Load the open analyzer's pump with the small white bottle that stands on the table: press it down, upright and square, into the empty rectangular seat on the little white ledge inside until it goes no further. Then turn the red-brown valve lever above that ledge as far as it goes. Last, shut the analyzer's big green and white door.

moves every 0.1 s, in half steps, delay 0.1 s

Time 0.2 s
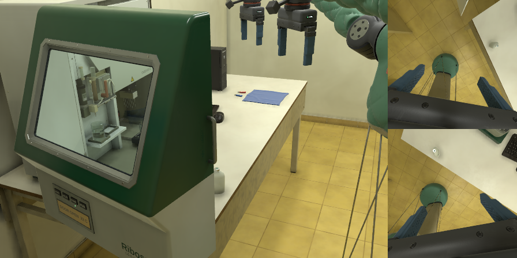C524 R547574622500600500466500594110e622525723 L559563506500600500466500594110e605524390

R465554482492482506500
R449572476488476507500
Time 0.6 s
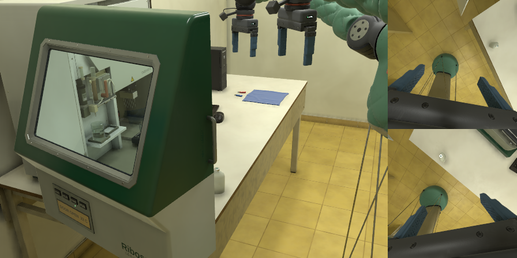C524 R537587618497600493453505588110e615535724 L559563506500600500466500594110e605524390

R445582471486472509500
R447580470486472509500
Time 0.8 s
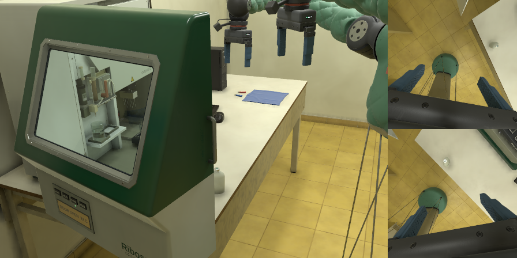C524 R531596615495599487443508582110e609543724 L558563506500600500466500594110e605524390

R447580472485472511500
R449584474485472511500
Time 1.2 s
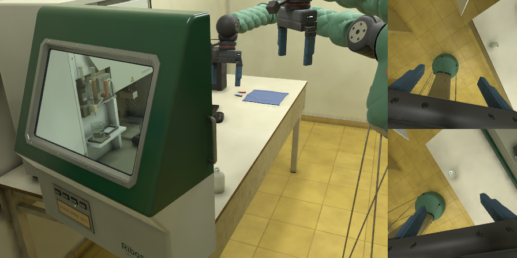C524 R519614609493597476427511568110e601559724 L559563506500600500466500594110e606524390

R463586478485470511500
R469586481485470511500
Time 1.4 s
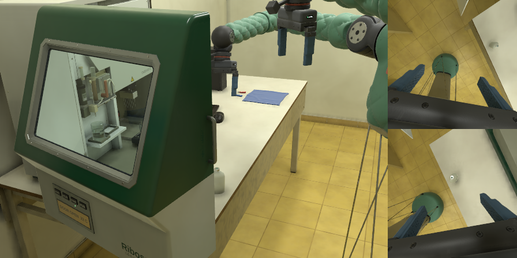C524 R515623607493595471420512558110e598568723 L559563506500600500466500594110e606524390

R475586483486470509500
R481586485486470509500
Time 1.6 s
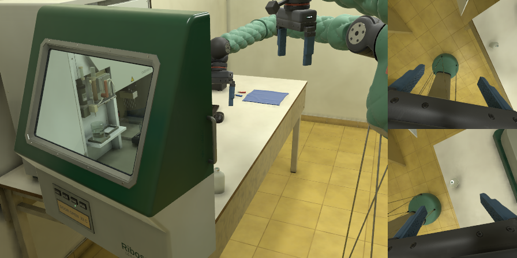C524 R511633605493593465413512549110e596573722 L559563506500600500466500594110e606524390

R487590485485470511500
R491590488485468511500
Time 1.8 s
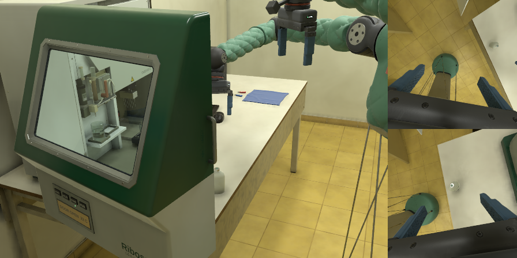C524 R509642603495591459408512538110e595579721 L559563506500600500466500594110e606524390

R496590490486468509500
R500594492484468509500
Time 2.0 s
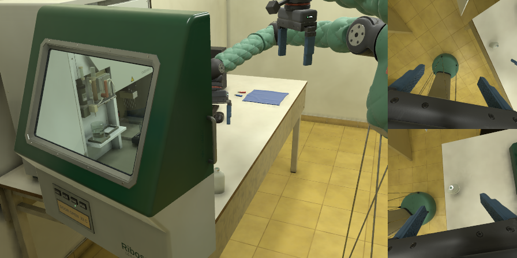C524 R508652602496589454404510526110e595584720 L559563506500600500466500594110e606524390

R502592492483470511500
R504592494485468511500
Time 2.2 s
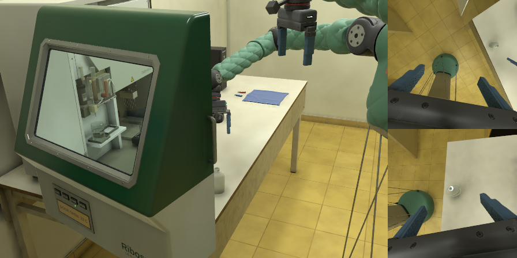C524 R508662601499586448401508514110e595590719 L559563506500600500466500594110e606524390

R506586492486470509500
R504576492488474507500
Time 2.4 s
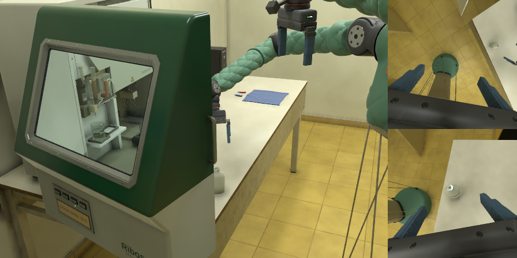C524 R508672601503583444400505502110e595597718 L559563506500600500466500594110e606524390

R504558494492480508500
R504538496494486506500
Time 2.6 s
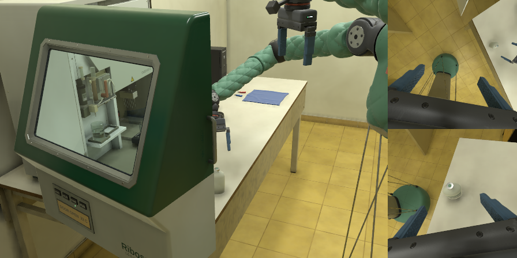C524 R508680600506580440400502493110e596604716 L559563506500600500466500594110e606524390

R502518500496492504500
R502504500
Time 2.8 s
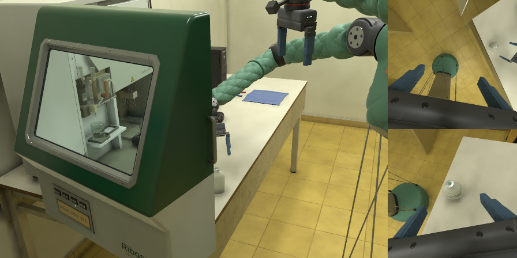C524 R508684600507579439401500489110e596608715 L559563506500600500466500594110e606524390

hold
hold
hold
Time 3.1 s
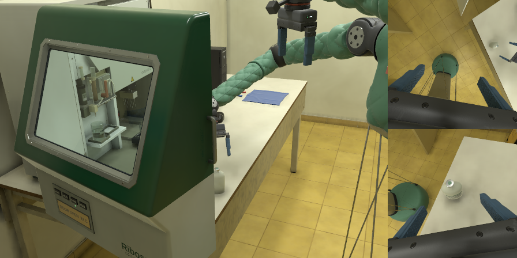C524 R508684600507579439401500488110e596609715 L559563506500600500466500594110e606524390

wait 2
R504494500
R504492498
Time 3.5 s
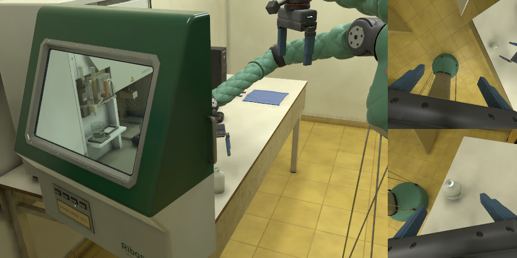C524 R508684600507579439401500488110e596609715 L559563506500600500466500594110e606524390

hold
hold
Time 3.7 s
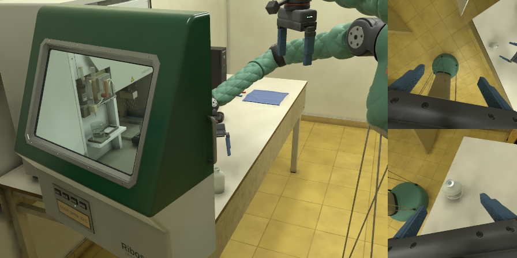C524 R508684600507579439401500488110e596609715 L559563506500600500466500594110e606524390

hold
R504512492492502500500
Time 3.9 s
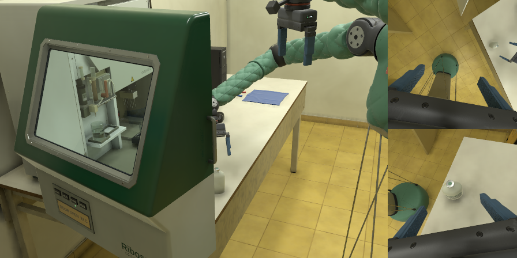C524 R508684600507579439401500488110e596609715 L559563506500600500466500594110e606524390

R505528480484502497496
R507546470476502497500
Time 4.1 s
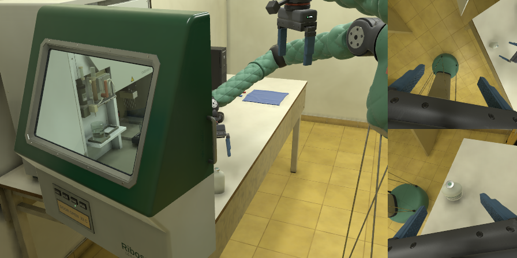C524 R508686599507576436401500489110e597610715 L559563506500600500466500594110e606524390

R508552466472504497493
R510556464472504497500
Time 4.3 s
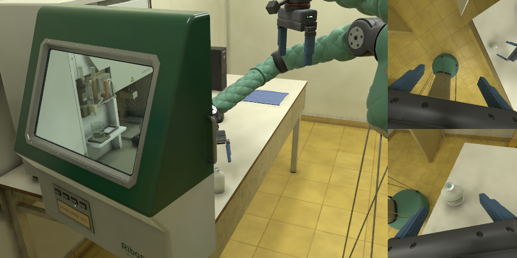C524 R509691595508570429401500489103e598616713 L559563506500600500466500594110e606524390

R508550460474504499495
R506542460478502499500
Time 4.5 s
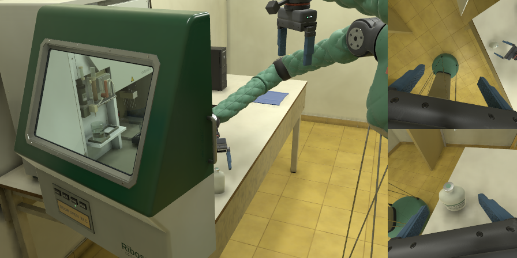C524 R509697592507563422400500491098e601625710 L559563506500600500466500594110e606524390

R506534460482502499496
R506526464488502499500
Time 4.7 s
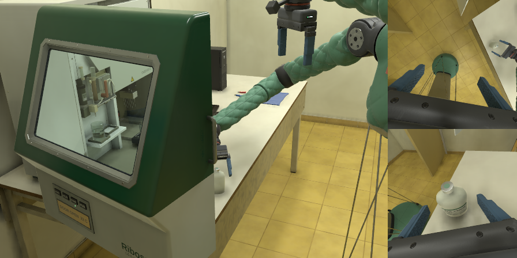C524 R510702588507556418400500491094e603633707 L559563506500600500466500594110e606524390

R505522468490500500500
R503514476492500500500
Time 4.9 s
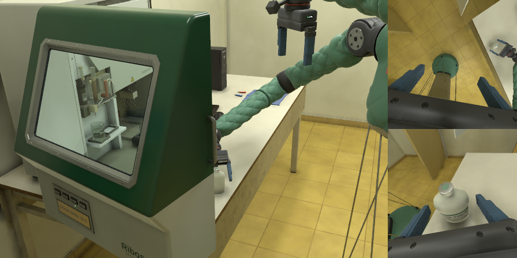C524 R510705584507553415400500492094e604639704 L559563506500600500466500594110e606524390

R503510484
R502502492
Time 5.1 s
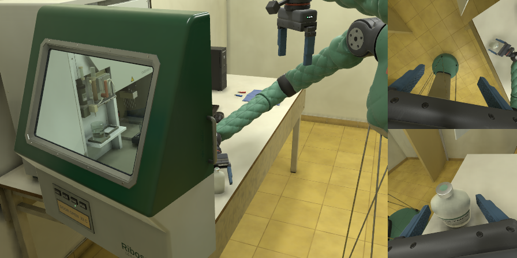C524 R510706582507550414400500492094e605643701 L559563506500600500466500594110e605524390

hold
hold
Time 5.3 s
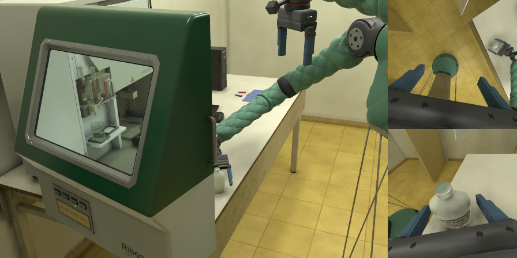C524 R510707581507550414400500492094e605644701 L559563506500600500466500594110e605524390

hold
R502496500500500500460
R502496500500500500460
R502496500500500500460
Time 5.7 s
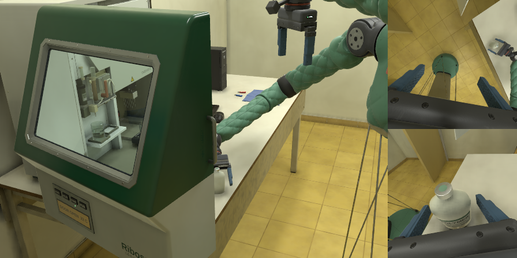C524 R510707581507550414400500492094e605644701 L559563506500600500466500594110e605524390

R504496498500500500460
R504496498500500500460
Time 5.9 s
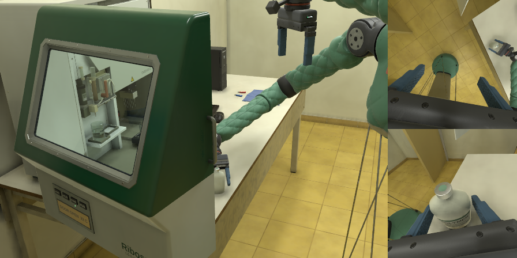C524 R510707581507550414400500492067e605644701 L559563506500600500466500594110e605524390

R502496498500500500490
R502496500500500500490
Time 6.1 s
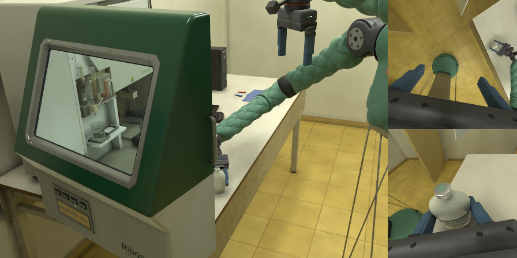C524 R510707581507550414400501492061e605644701 L559563506500600500466500594110e605524390

R502496500500500502490
hold
R502498498500500500500
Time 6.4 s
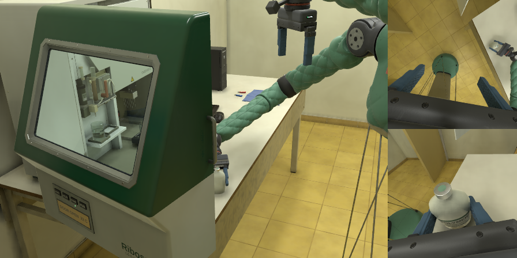C524 R510707581507550414400500492061e605644701 L559563506500600500466500594110e605524390

hold
hold
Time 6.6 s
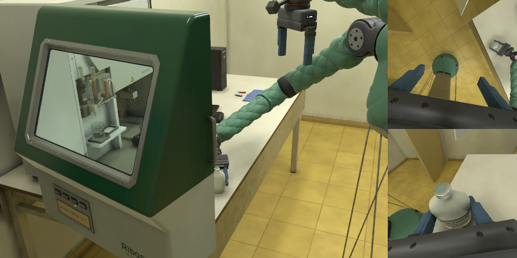C524 R510707581507550414400500492061e605644701 L559563506500600500466500594110e605524390

hold
R502476500500508500500e498488508
R498452500500516500500e501472520
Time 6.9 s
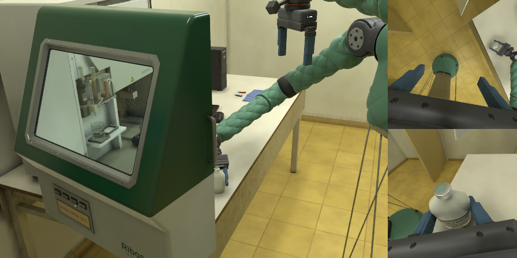C524 R510707581507550414400500492061e605644700 L559563506500600500466500594110e605524390

R488432501500526502500e503460528
R478430505500532502500
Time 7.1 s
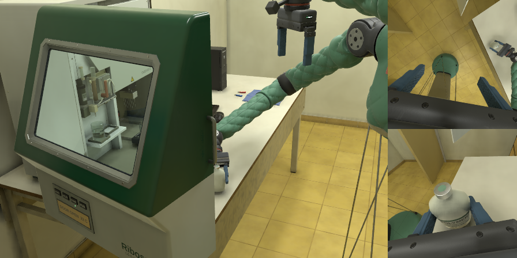C524 R510702581502550414400501498061e605640703 L559563506500600500466500594110e605524390

R459436510500536500500
R445446515500538500500
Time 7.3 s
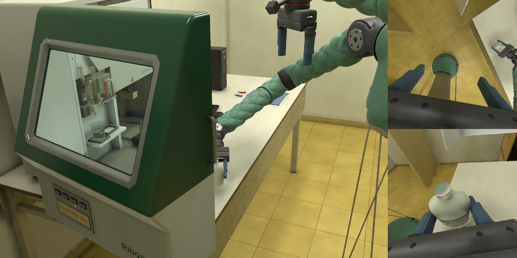C524 R507696582493550414400500509061e606635707 L559563506500600500466500594110e606524390

R435452517498538502500
R433456519500540502500
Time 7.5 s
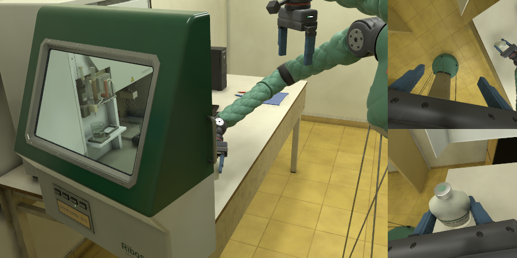C524 R502690583481551416402501522061e605631709 L559563506500600500466500594110e606524390

R431458521500540500500
R433456521502540500500
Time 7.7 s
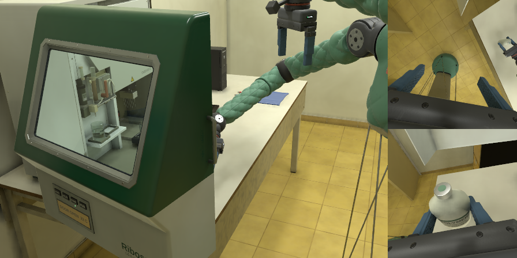C524 R494686585469550419407500536061e603626711 L559563506500600500466500594110e605524390

R435456521500540500500e474482497
R439456519500538502500e495524486
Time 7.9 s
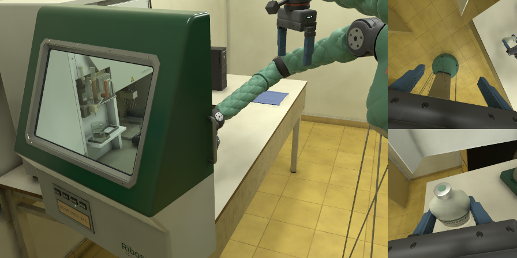C524 R487682587458551425413501549061e599620712 L559563506500600500466500594110e605524390

R441460519500538502500e507566472
R437458521500538500500e514590461
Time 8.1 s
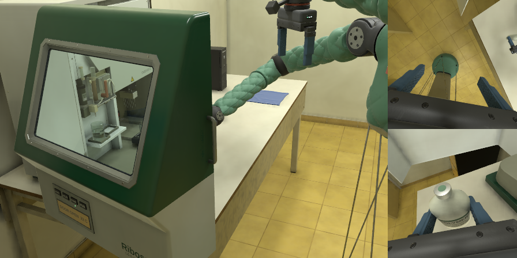C524 R480678590448550431420500560061e599621712 L559563506500600500466500594110e605524390

R435458523500542500500e513610445
R435458523502542500500e507610434
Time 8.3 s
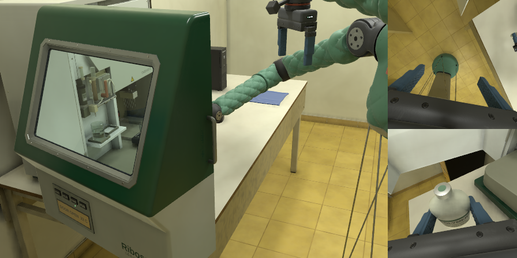C524 R473674592439550438429500570061e601628709 L559563506500600500466500594110e606524390

R435458525502542500500e498608424
R435456525500542500500e488598417
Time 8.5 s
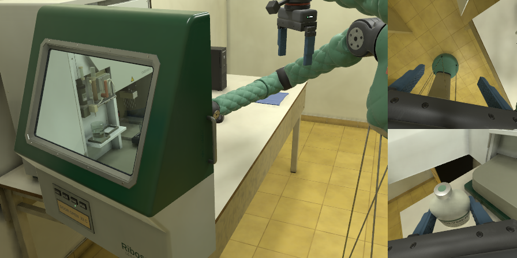C524 R466670594431550448439500580061e602639703 L559563506500600500466500594110e606524390

R439458525500542500500
R441458523500540500500
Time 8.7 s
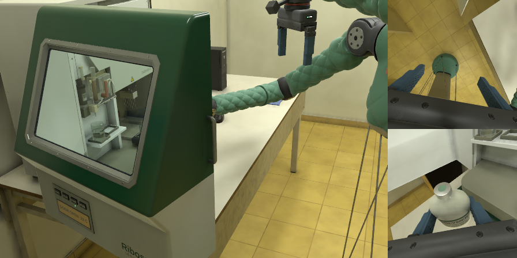C524 R459665597424550458452500588061e602648696 L559563506500600500466500594110e605524390

R439458525502540500500
R439460525502540500500
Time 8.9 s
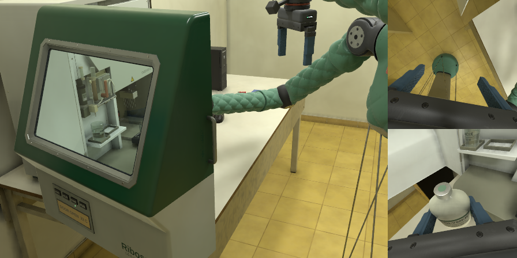C524 R452661600419550469465500594061e599655688 L559563506500600500466500594110e605524390

R439456525500542500500
R443458523500542500500
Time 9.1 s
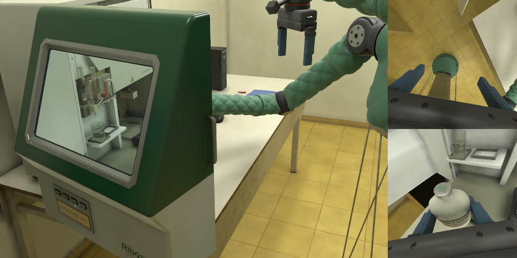C524 R445657603416550481478500598061e595660680 L559563506500600500466500594110e605524390

R443458523502542500500
R443458523502540500500
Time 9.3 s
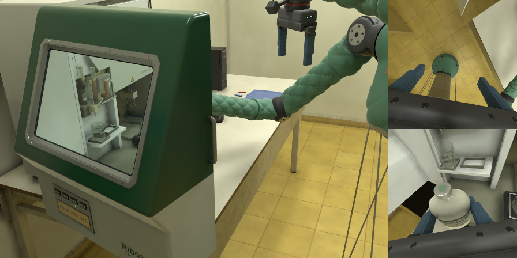C524 R439653605414550494493501600061e589664672 L559563506500600500466500594110e605524390

R443456523500540500500
R445458523500538500500
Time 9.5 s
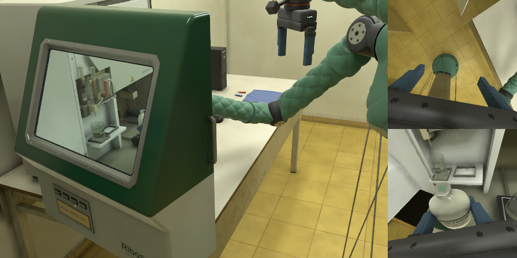C524 R432649608413550507508500600061e583665664 L559563506500600500466500594110e605524390

R451464520502536498500
R459468518502532498500
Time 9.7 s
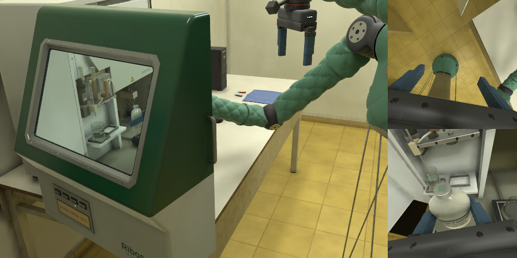C524 R426645611415550518521501598061e576665656 L559563506500600500466500594110e605524390

R471474511500524500500
R482478507500516500500
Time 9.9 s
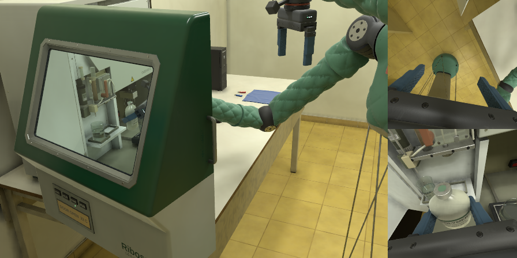C524 R421642613418550528533500595061e570664649 L559563506500600500466500594110e605524390

R494488504
R500492502
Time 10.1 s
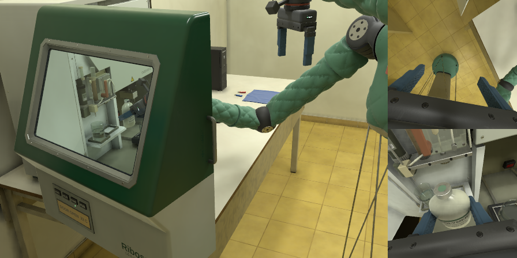C524 R419640614420550533539500592061e567663646 L559563506500600500466500594110e605524390

Re488494495
hold
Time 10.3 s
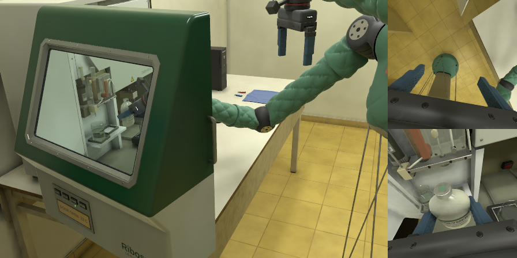C524 R418639614420550534539500592061e567663646 L559563506500600500466500594110e605524390

hold
R502496496
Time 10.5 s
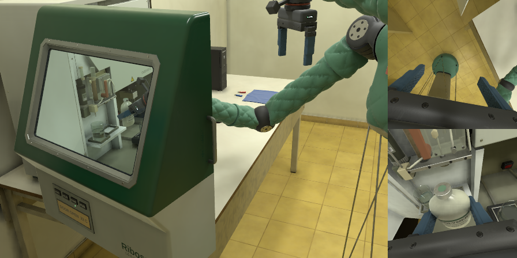C524 R418639614420550534539500592061e566663646 L559563506500600500466500594110e605524390

hold
hold
